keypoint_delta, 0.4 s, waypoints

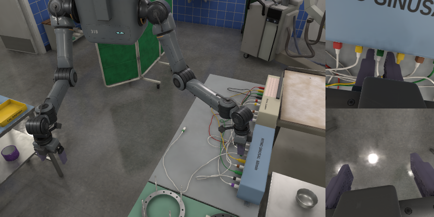R -522 895 724, 0 100 0, -98 0 19, 94. L 342 928 778, 14 99 -6, -41 0 -91, 18. Base. Camera 996, -2 65 76, 100 3 0

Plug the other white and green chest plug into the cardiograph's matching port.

R500500500 L456483527510500506494500511 B500500500
